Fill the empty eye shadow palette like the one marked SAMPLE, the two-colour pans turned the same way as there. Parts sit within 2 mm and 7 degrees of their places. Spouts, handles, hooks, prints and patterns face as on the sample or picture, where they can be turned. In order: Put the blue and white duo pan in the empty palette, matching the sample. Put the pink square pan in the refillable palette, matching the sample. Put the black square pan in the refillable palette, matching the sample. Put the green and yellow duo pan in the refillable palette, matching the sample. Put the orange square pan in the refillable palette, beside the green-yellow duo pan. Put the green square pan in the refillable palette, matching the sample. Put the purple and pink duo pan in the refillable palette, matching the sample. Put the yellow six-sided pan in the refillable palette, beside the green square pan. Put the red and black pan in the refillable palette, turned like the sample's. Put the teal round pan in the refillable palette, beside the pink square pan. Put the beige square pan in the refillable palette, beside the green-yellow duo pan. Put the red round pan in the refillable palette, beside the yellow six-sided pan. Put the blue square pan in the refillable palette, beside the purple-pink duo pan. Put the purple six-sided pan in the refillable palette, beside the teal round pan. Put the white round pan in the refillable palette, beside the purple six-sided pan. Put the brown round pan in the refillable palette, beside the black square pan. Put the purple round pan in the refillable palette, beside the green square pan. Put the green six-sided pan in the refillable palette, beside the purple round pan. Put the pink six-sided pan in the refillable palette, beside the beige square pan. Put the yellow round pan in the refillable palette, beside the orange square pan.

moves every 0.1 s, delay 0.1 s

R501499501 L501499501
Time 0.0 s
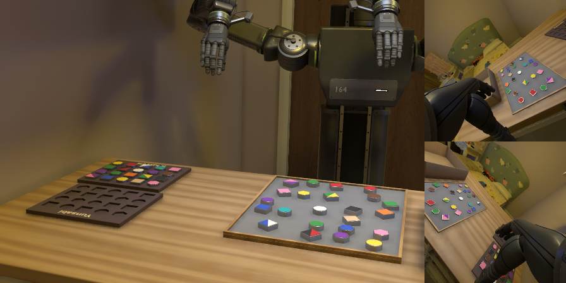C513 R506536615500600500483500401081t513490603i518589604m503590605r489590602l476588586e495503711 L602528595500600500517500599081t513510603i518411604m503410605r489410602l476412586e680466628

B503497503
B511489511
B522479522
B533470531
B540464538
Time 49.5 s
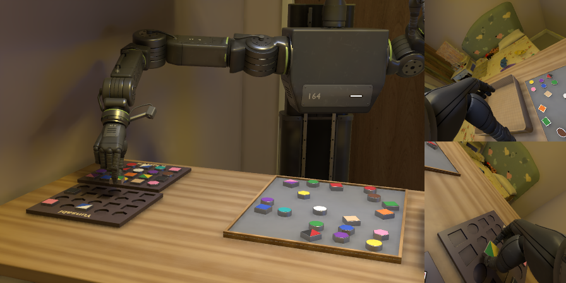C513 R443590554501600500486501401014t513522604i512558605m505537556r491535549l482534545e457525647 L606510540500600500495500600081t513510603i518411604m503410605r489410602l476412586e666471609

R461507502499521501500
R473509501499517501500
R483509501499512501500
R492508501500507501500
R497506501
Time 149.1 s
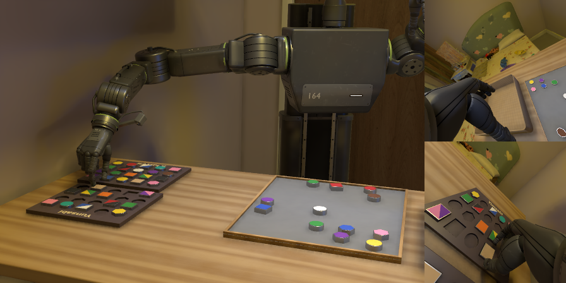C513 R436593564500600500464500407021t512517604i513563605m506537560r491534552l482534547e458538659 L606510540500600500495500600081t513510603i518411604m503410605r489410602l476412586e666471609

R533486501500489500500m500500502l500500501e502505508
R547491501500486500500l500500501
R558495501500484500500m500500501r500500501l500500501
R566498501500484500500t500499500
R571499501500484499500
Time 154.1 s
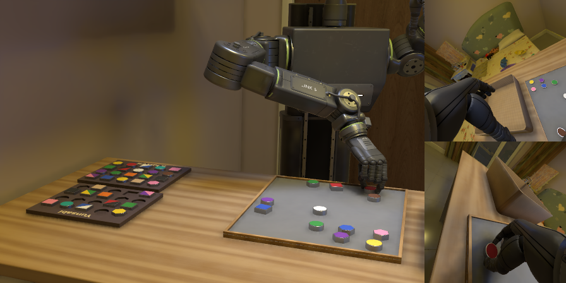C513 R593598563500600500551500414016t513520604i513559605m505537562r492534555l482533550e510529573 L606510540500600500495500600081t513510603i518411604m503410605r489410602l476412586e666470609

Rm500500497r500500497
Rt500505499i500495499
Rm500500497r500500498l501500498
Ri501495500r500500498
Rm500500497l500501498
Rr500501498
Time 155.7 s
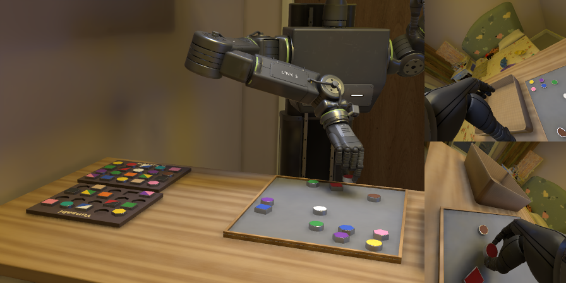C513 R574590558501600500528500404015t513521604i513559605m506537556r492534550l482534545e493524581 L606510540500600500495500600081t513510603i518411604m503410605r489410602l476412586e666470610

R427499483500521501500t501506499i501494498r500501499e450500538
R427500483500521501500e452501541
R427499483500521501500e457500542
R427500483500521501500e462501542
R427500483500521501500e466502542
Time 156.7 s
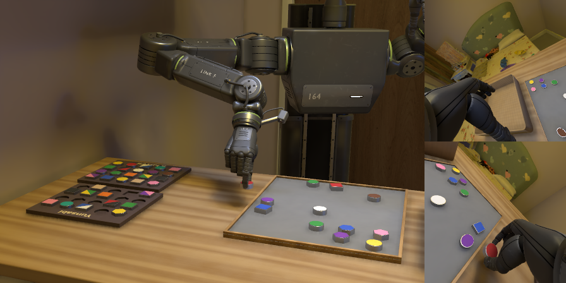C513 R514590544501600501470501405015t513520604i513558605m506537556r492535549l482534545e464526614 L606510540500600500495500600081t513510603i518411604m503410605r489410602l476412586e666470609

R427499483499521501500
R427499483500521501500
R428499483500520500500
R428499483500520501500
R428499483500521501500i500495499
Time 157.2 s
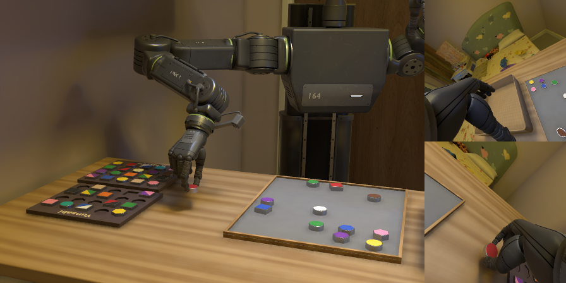C513 R484590537501600501444501417015t513521604i513558605m506537556r492535549l482534545e461528622 L606510540500600500495500600081t513510603i518411604m503410605r489410602l476412586e666471609

R427499483499521501500
R429498483499521501500
R431498483499521501500e506496485 Le498500499
R438500485500520501500
R448504487500519501500
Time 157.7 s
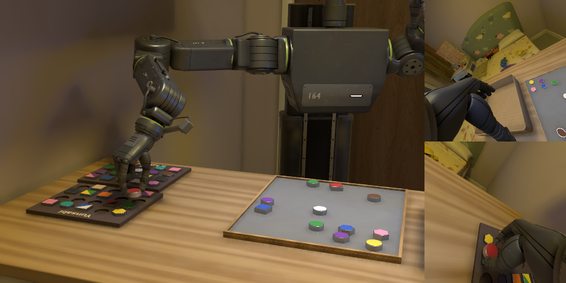C513 R455590530501600501423501437015t513521604i513558605m506537556r492535549l482534545e462527618 L606510540500600500495500600081t513510603i518411604m503410605r489410602l476412586e666471610

R462507490499516501500
R475509493499512501500
R486508496499508502500
R494507498
hold
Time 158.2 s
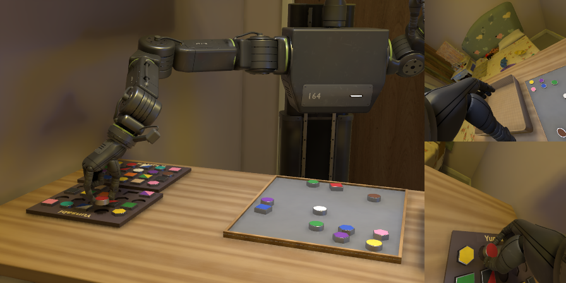C513 R444594527500600500413500450015t513521604i513558605m506537556r492535549l482534545e465528613 L606510540500600500495500600081t513510603i518411604m503410605r489410602l476412586e666471610

R500503500
hold
R501500501
hold
hold
hold
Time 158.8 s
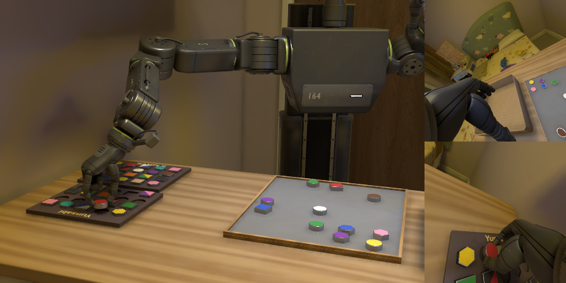C513 R444595527500600500413500451015t513521604i513558605m506537556r492535549l482534545e465528612 L606510540500600500495500600081t513510603i518411604m503410605r489410602l476412586e666471610

hold
R502498501
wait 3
R500502502
R500505502
R500507502
R501506501
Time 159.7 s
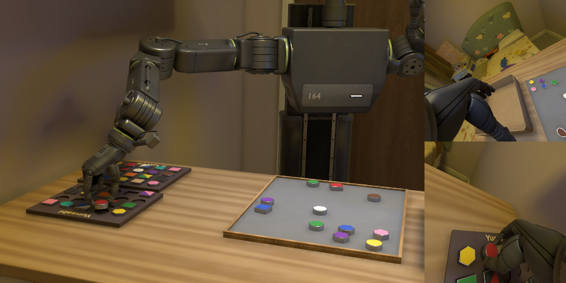C513 R444596527500600500413500451015t513521604i513558605m506537556r492535549l482534545e465529612 L606510540500600500495500600081t513510603i518411604m503410605r489410602l476412586e666471610

R501504501
R501502501
R501501501
hold
hold
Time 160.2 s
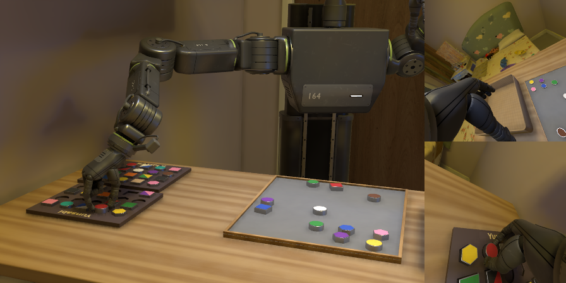C513 R444598527500600500413500451015t513521604i513558605m506537556r492535549l482534545e465529612 L606510540500600500495500600081t513510603i518411604m503410605r489410602l476412586e666471610

hold
Rt500505500i500496500
Rt500502500i500499500
Rt500499500i500500499
Rt500498500i500501500
Ri500501500
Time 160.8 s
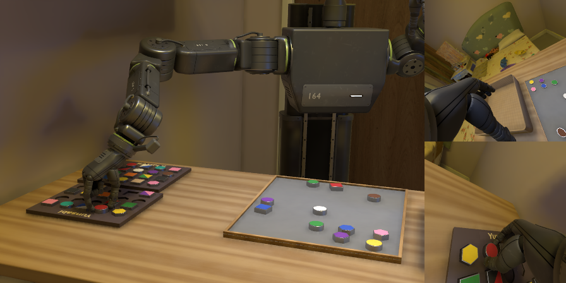C513 R444598527500600500413500451016t513519605i513559605m506537556r492535549l482534545e465529612 L606510540500600500495500600081t513510603i518411604m503410605r489410602l476412586e666471610

Ri500501500
Rt500498500m500500501r500500501
Ri500501500m500500503r500499502l500500501
Rt500498500m500500505r500498503l500500502
R501497501i500501501m500500505r500498503l500500502
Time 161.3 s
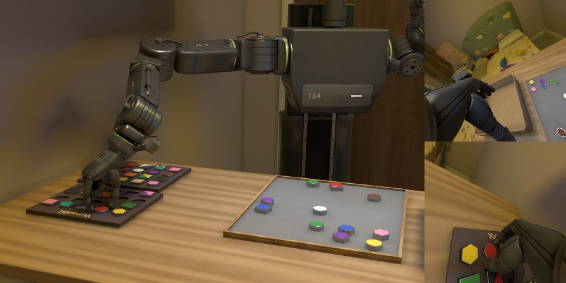C513 R444598527500600500413500451019t513517605i512561605m506537558r492534551l482534546e465529612 L606510540500600500495500600081t513510603i518411604m503410605r489410602l476412586e666471610

R501494501
R501489501i500501500r500500502l500500501
R501485501500499500500t500498500i500502500r500501503l501499503
R504481501500496500500
R508480501500492500500i500501500m500500501l500500501
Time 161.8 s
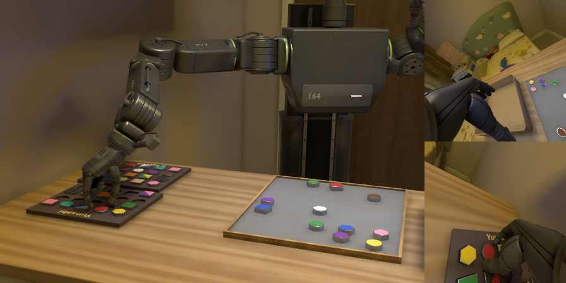C513 R444595527500600500413500450021t513516605i512563605m506537562r492533555l482533549e465528613 L606510540500600500495500600081t513510603i518411604m503410605r489410602l476412586e666471610

R515484502500486500500l500499500
R521488502500481500500
R529494502500477500500
R534496502500476499500
R537498502500475499500l500501500
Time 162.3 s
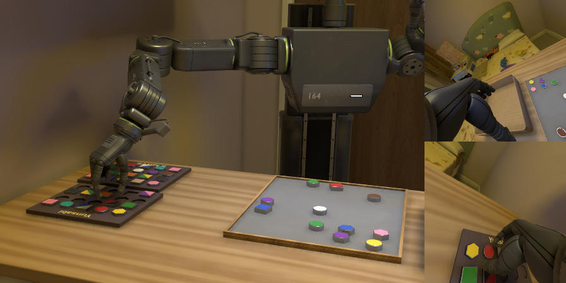C513 R451590527499600500427500432023t513515605i512564605m506537563r492534556l482532550e462528618 L606510540500600500495500600081t513510603i518411604m503410605r489410602l476412586e666471610

R538498503500475500500
R539499503500475500500e498498506
R540499503500475500500
R539499503500476499500
R539500503500476499500
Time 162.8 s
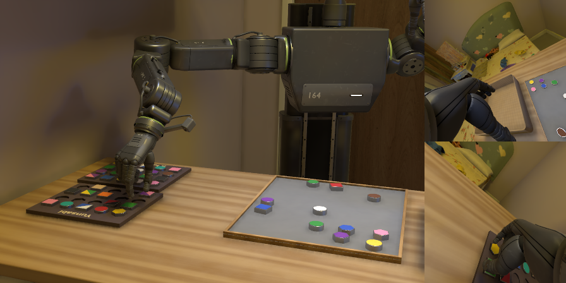C513 R466589528499600500455500411023t513515605i512564605m506537563r492534556l482533550e461527621 L606510540500600500495500600081t513510603i518411604m503410605r489410602l476412586e666470610

R539499503500476499500
R539499503500475500500
R539499503500475500500
R539499503500475500500
R539499502500475499500
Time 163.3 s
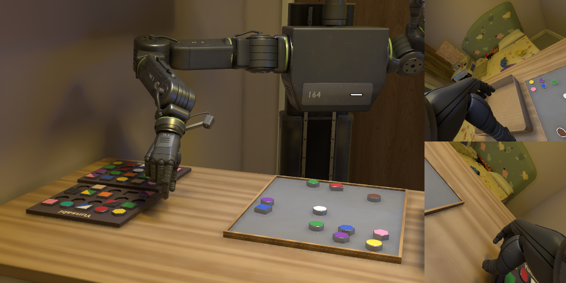C513 R482590529500600500488500401023t513515605i512564605m506537563r492534556l482533550e461528621 L606510540500600500495500600081t513510603i518411604m503410605r489410602l476412586e666470610

R539499502500476499500
R539499503500476500500e504496489 Le499501499
R539499503500476500500
R539498503500475500500
R539499503500475499500
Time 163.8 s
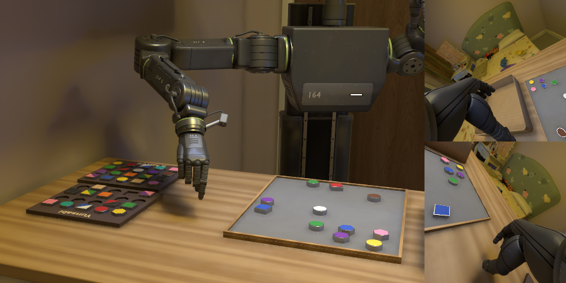C513 R497590529499600500522500402023t513515605i512564605m506537563r492534556l482533550e463527617 L606510540500600500495500600081t513510603i518411604m503410605r489410602l476412586e666470610

R539499502500475499500
R539499502500476499500
R539499503500476500500
R539499503500476500500
R539501503500475500500e512498479
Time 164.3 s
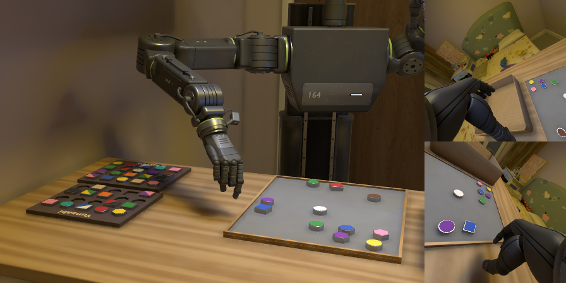C513 R513590530500600500554500416023t513515605i512564605m506537563r492534556l482533550e466526611 L606510540500600500495500600081t513510603i518411604m503410605r489410602l476412586e666470610

R536502502500476500500e513500478
R531506502500477500500e513501479
R526509502500479499500
R518510502500483499500
R512510502500488499500
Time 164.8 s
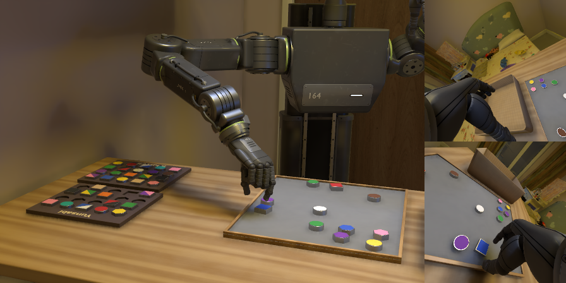C513 R526592530500600500578500437023t513515605i512564605m506537563r492534556l482533550e470527603 L606510540500600500495500600081t513510603i518411604m503410605r489410602l476412586e666470610

R506507501500493500500
hold
R502501501
hold
hold
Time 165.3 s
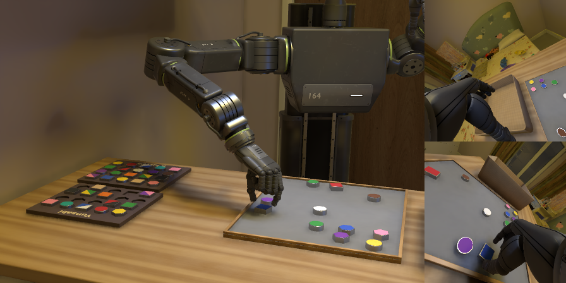C513 R528594530500600500583500444023t513515605i512564605m506537563r492534556l482533550e471528602 L606510540500600500495500600081t513510603i518411604m503410605r489410602l476412586e666470610

hold
R501504502
R501508502t500503500i500498500
R501509502t500505499i500496499m500500499r500500499
R501508501t500502500i500498500m499500500r499500500
Rt500504500i500497500m500500499r500500499
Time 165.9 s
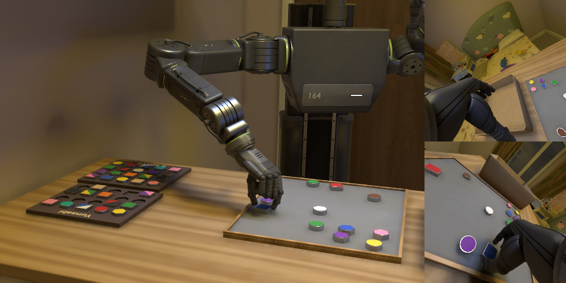C513 R528597530500600500583500444018t513518604i513561605m505537562r492534555l482533550e471529602 L606510540500600500495500600081t513510603i518411604m503410605r489410602l476412586e666470610

Rt500499500i500500501m500500501r500500501
Rt500499500r501500500
Rt500502500i500498500r500500501
Rt500504500i500493500r499500500
Rt500505500
Rt500501500i500498500
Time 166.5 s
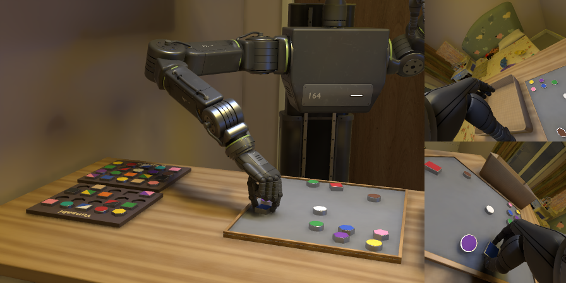C513 R528598530500600500583500444015t513520604i512558606m505537563r491534556l482533550e471530601 L606510540500600500495500600081t513510603i518411604m503410605r489410602l476412586e666470610

Rt500505499i501495498m500500498r500500499l500500499
Rt500506499i501494498m500500497r501500497l500500498
Rt501508498i501492498
Rm500500497l501500498
Rm500500497r500500498l501500498
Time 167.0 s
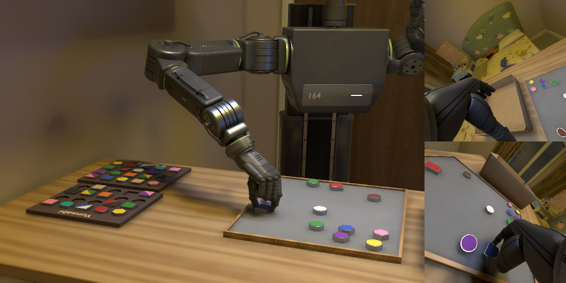C513 R528598530500600500583500444014t513521604i513557605m505537560r492534553l482533548e471530601 L606510540500600500495500600081t513510603i518411604m503410605r489410602l476412586e666470610

Rt500507499r500500498
Rm500500497r500500498l500500498
hold
hold
R501494501r499501499l500501499
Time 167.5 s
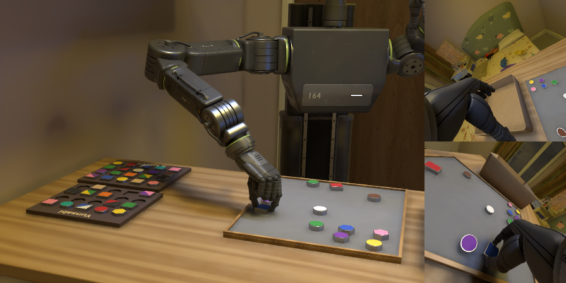C513 R528598530500600500583500444014t513521605i513557605m506537556r492534551l482533545e471530601 L606510540500600500495500600081t513510603i518411604m503410605r489410602l476412586e666470610

R500488501
R497482502499503500500
R491480504499508500500
R482481508500514500500
R472484511500519500500
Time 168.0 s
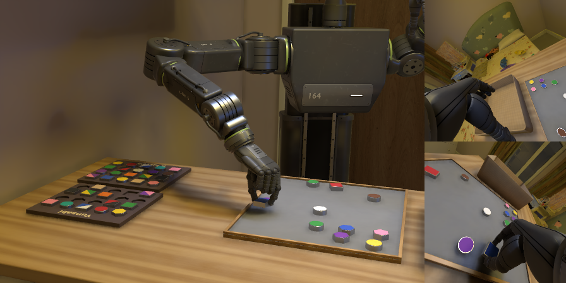C513 R526593531500600500580500440014t512521605i513557605m506537556r491534550l482534545e469528605 L606510540500600500495500600081t513510603i518411604m503410605r489410602l476412586e666470610

R462489515500523500500
R455494517500524500500
R450497519500524500500
R449498519500524500500
R448499519500525501500
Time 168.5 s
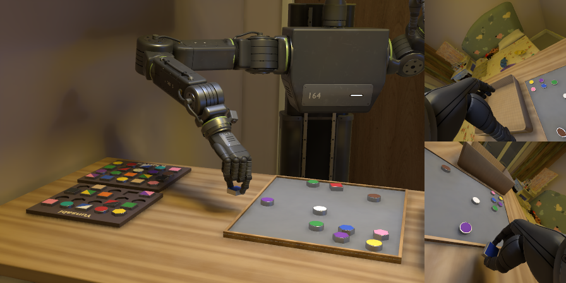C513 R510589537501600500557499418014t512521605i513557605m506537556r491534550l482534545e461528621 L606510540500600500495500600081t513510603i518411604m503410605r489410602l476412586e666470610

R448499519500525501500
R448499519500524500500
R448499520500524500500
R448500520501524500500
R448499520500524501500e498508533
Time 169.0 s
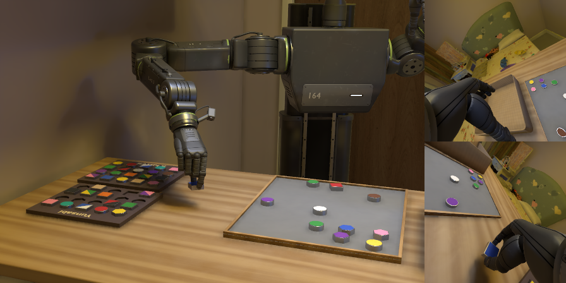C513 R488589544501600500526500403014t512521605i513557605m506537556r491534550l482534545e457531637 L606510540500600500495500600081t513510603i518411604m503410605r489410602l476412586e666470610

R448499519500525501500e499510532
R448499519500525501500
R450499519500525500500
R452500518500524500500
R459503516500523501500
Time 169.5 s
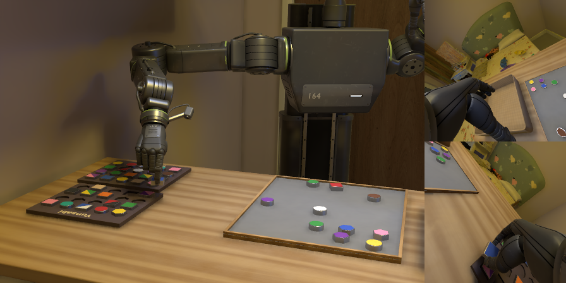C513 R467589552501600500492500400014t512521605i513557605m506537556r491534550l482534545e457534650 L606510540500600500495500600081t513510603i518411604m503410605r489410602l476412586e666471610

R466507513500520501500
R477509509500516501500
R485509506500512501500
R493508503
R497506502
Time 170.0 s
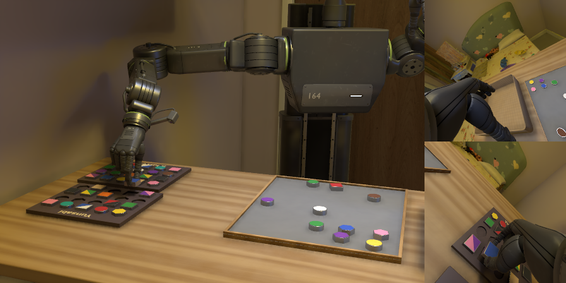C513 R455593556500600500468500405014t512521605i513557605m506537556r491534550l482534545e457534652 L606510540500600500495500600081t513510603i518411604m503410605r489410602l476412586e666471610

R500504501500501500500
R501502501t502508499i501494499
R501501501
hold
hold
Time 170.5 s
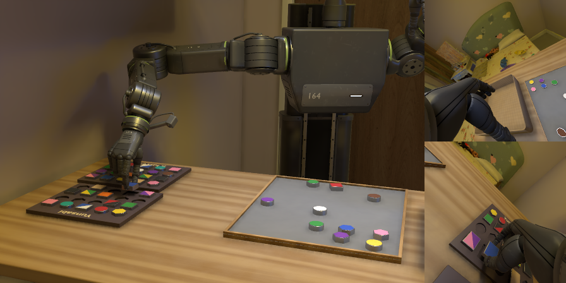C513 R455594556500600500466500406013t514521605i513558606m506537556r491534550l482534545e457534652 L606510540500600500495500600081t513510603i518411604m503410605r489410602l476412586e666471610

hold
R501502501
R501505502t500507498i501492498
R501507502
R501506501
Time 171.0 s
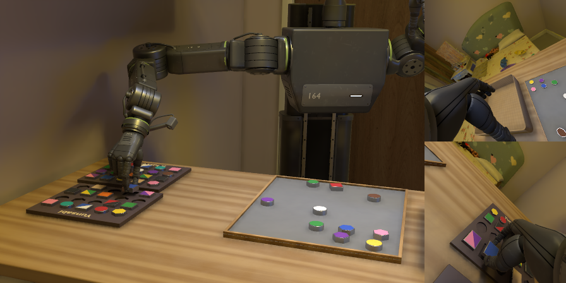C513 R455596557500600500466500406014t514521605i513557605m506537556r491534550l482534545e457534652 L606510540500600500495500600081t513510603i518411604m503410605r489410602l476412586e666471610

R501505501
hold
hold
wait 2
Rt500504499i500497499
Rt500500501i500499500
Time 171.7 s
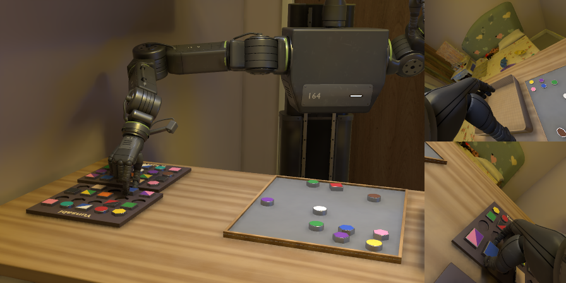C513 R455598557500600500466500406014t513521605i513557605m506537556r491534550l482534545e457534651 L606510540500600500495500600081t513510603i518411604m503410605r489410602l476412586e666471610

Rt500499500i500501500
Rt500498500i500501500
Ri500502500
Rt500497500i500503500
Rm500500501r500500501l500500501
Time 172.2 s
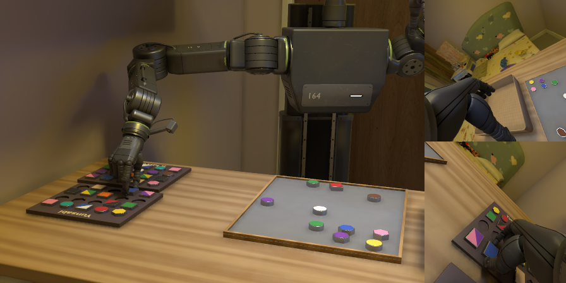C513 R455598557500600500466500406017t513518605i513560605m505537556r491534550l482534545e457534651 L606510540500600500495500600081t513510603i518411604m503410605r489410602l476412586e666471610

Rm500500504r500500502l500500502
Rm500500505l500500502
Rm500500505r500500502l501498503
hold
R501496501r500500502l501499502
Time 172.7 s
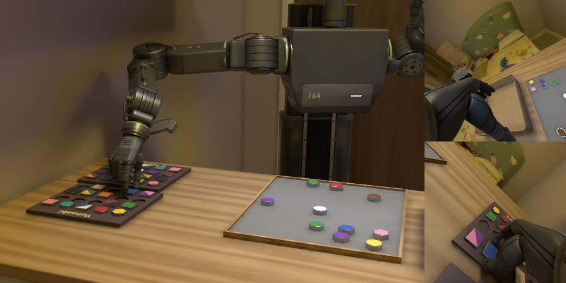C513 R455598557500600500466500406020t513516605i513562606m506537561r491534552l482533548e457534651 L606510540500600500495500600081t513510603i518411604m503410605r489410602l476412586e666471610

R501492501
R501487501r500500502l500500501
R504483499500499500500t500499500i500502500l500500501
R508481496500496500500
R517482491500493500500
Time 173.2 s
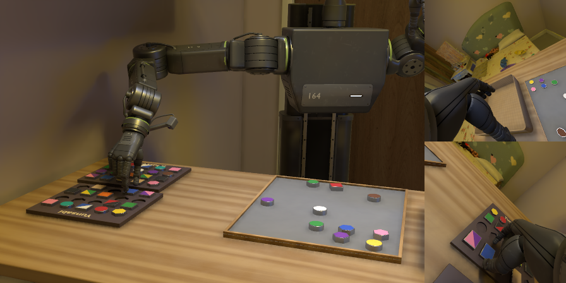C513 R455594556500600500466500406021t513516605i513563606m505537562r491534555l482533550e457534652 L606510540500600500495500600081t513510603i518411604m503410605r489410602l476412586e666471610

R528486485500490500500
R540491478500487500500
R551495471500486500500
R558497467500485500500
R562498465500485500500
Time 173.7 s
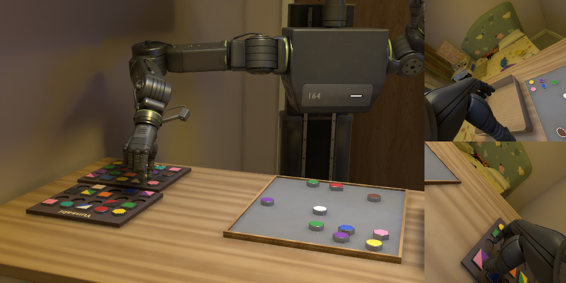C513 R469590548500600500482500402022t513516605i513564606m505537562r491534555l482533550e457532641 L606510540500600500495500600081t513510603i518411604m503410605r489410602l476412586e666471610

R563499465500485500500
R563499465500485500500e512488446 Le499500499
R563499465499485500500e516486445
R563498464499485500500
R562498464499485500500
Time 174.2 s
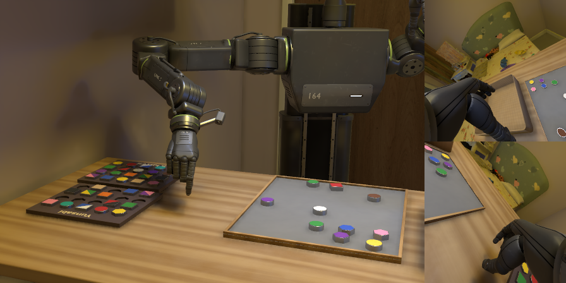C513 R494590533500600500503500400022t513516605i513564606m505537562r491534555l482533550e462527620 L606510540500600500495500600081t513510603i518411604m503410605r489410602l476412586e666471610

R562499465500485500500
R563499465500485499500
R563499465499485499500
R563498464499485499500e539496450
R563499465499485500500e543497452
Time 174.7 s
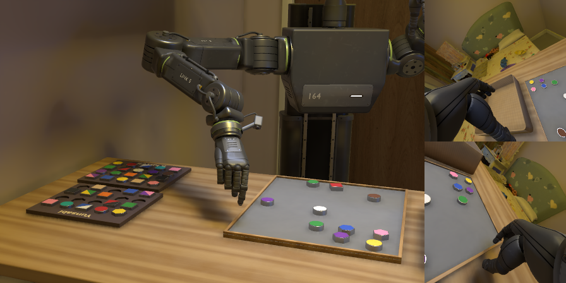C513 R519590518500600501524501403022t513516605i513564606m505537562r491534555l482533550e474524598 L606510540500600500495500600081t513510603i518411604m503410605r489410602l476412586e666470610

R563499465499485500500e547498454
R563499465499485500500
R562500465499486500500
R560501466499486500500
R554505470499486500500
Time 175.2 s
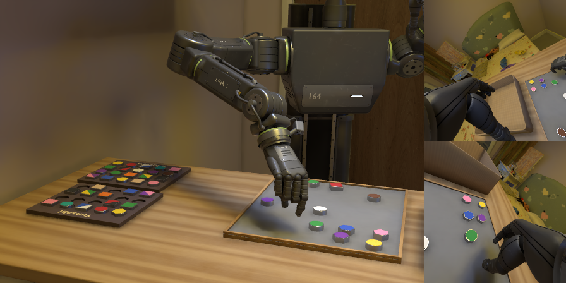C513 R544590503500600501543501410022t513516605i513564606m505537562r491534555l482533550e494525581 L606510540500600500495500600081t513510603i518411604m503410605r489410602l476412586e666471610

R546508474499486499500
R535510481499488499500
R523510488499491499500
R512508494
R505506498
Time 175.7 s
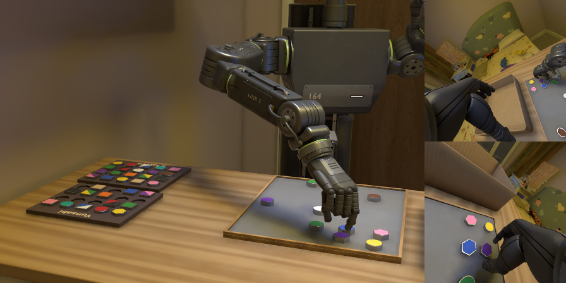C513 R560594493500600500558500419022t513516605i513564606m505537562r491534555l482533550e508532574 L606510540500600500495500600081t513510603i518411604m503410605r489410602l476412586e666471610

hold
hold
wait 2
R500499501
hold
R500501501500499500500
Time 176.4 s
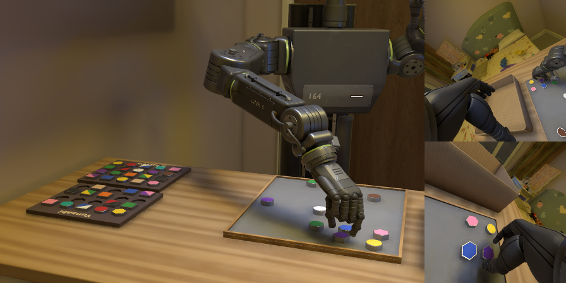C513 R560595493500600500559500419022t513516605i513564606m505537562r491534555l482533550e509533574 L606510540500600500495500600081t513510603i518411604m503410605r489410602l476412586e666471610

R500505501
R500508501t500504499i500497499
R500509500500499500500t500508499i501493499m500500499r500500499l500500499
Rt500502500i500498500m500500501r500499500l501500500
R500503501t500505499i500496499m500500499r500500499l500500499
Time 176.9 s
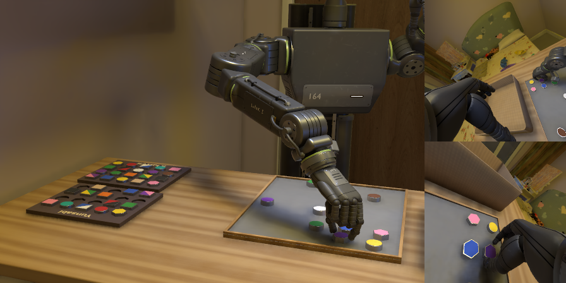C513 R560597493500600500560500420015t513520604i513559605m506537562r491534555l482533549e510535574 L606510540500600500495500600081t513510603i518411604m503410605r489410602l476412586e666471610

Rt499497500i499502500m500500501r500500501l500500501
hold
Rt500502500i500499500
Rt501506499i501495499m500500498r500500498l501501498
Rt500501500i500500501m499500500r500499500l501500500
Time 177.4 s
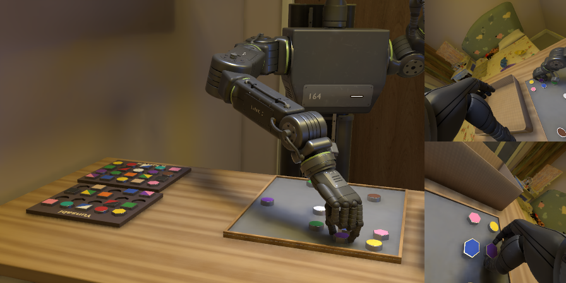C513 R560598493500600500560500420014t513521604i513559605m506537562r491534555l482533550e510536574 L606510540500600500495500600081t513510603i518411604m503410605r489410602l476412586e666471610

Ri500502501r500500501
Rt500503500i500497500m499500500r500501500l500499500
Rt500506499i500494499m500500497r500500498l500500498
Rm501500497
Rt500505499i500494499m501500497r500500498l501500498
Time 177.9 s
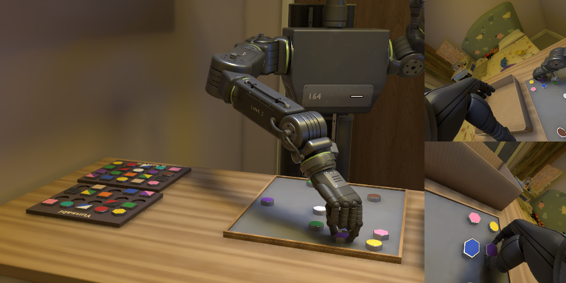C513 R560598493500600500560500420013t513522604i513559605m505537560r492534554l482533548e510536574 L606510540500600500495500600081t513510603i518411604m503410605r489410602l476412586e666471610

Rm500500497r500500498l501500498
Rt500505499r500500498
Ri501495499m500500498r500500498
hold
hold
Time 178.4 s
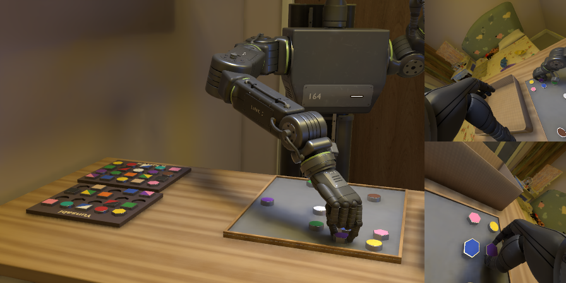C513 R560598493500600500560500420013t513522604i513558605m505537556r492534551l483533546e510536574 L606510540500600500495500600081t513510603i518411604m503410605r489410602l476412586e666471610

Rr500501499l500501499
hold
R500500502
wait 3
R500494501
R499488501500501500500
R495482503500504500500e495486500
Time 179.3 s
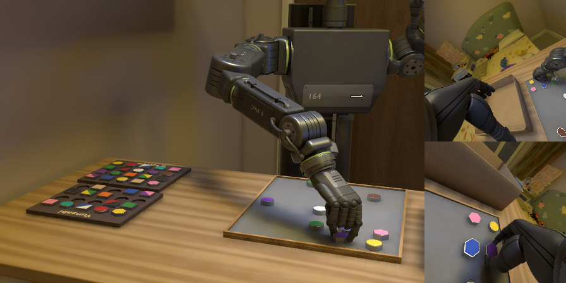C513 R560597493500600500560500420013t513522604i513558605m505537556r492535550l482534545e509535574 L606510540500600500495500600081t513510603i518411604m503410605r489410602l476412586e666471610

R488480506500507500500
R475481511500512500500
R461484516500517500500
R448489521500520500500
R438494525500521500500
